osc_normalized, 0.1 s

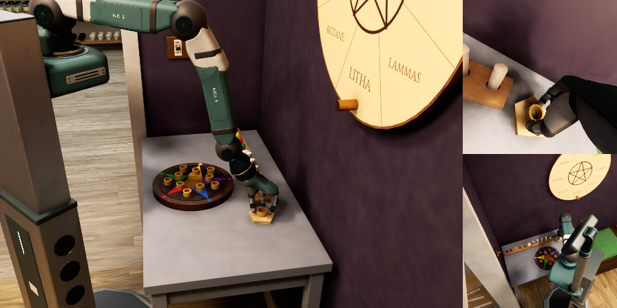R 373 -449 28, 0 6 -100, 51 -86 -5, 17, tips 15 23 124, 16 69 126, 7 43 73. Base. Camera -519 -1061 782, 68 57 -46, 64 -77 1

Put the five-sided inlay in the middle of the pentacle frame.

[0.000, 0.000, 0.000, 0.000, 0.000, 0.000, 0.97, 0.000, 0.000, 0.000, 0.001, -0.008, -0.001, 0.000, 0.000, -0.010, 0.000, 0.000, 0.000]
